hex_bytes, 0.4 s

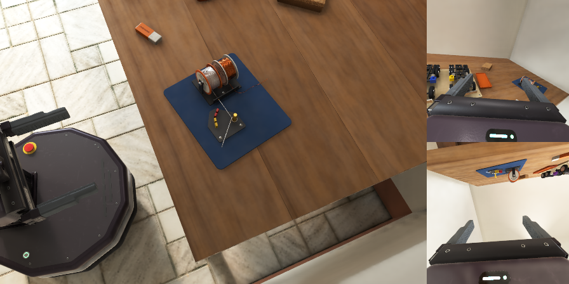R -177 438 161, 89 7 45, -44 -6 89, 110. L -193 437 634, 98 7 -16, -15 -14 -98, 110. Base. Camera 1403, 4 93 38, 100 -4 0

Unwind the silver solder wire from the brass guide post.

7FA81A8018018027F40007FC7EC7F47FF8057F50007FE80A801
